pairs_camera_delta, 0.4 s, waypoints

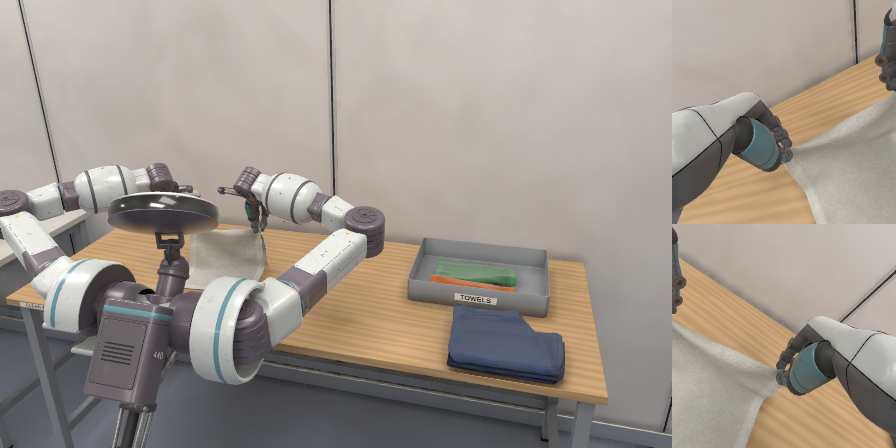R -279 12 2066, -3 88 47, 20 -45 87, 0, tips 23 52 151, 31 72 154, 5 68 153. L -508 -4 2108, 11 89 45, -20 46 -86, 0, tips 23 -49 152, 30 -68 155, 6 -66 153. Base. Camera 1799, -2 -92 -40

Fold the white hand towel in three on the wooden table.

R: position x=-5 y=+8 z=-24 rotation rx=+1.1 ry=+0.1 rz=-0.2 thumb thumb_x=+0 thumb_y=+10 thumb_z=-4 index index_x=-1 index_y=-11 index_z=-4 middle middle_x=+0 middle_y=-2 middle_z=-1 | L: position x=-5 y=+8 z=-24 rotation rx=+1.3 ry=+0.1 rz=-0.1 thumb thumb_x=+0 thumb_y=-14 thumb_z=-5 index index_x=-1 index_y=+12 index_z=-4 middle middle_x=+0 middle_y=+2 middle_z=-1 | base forward=+0 left=+0 turn_left=+0.0
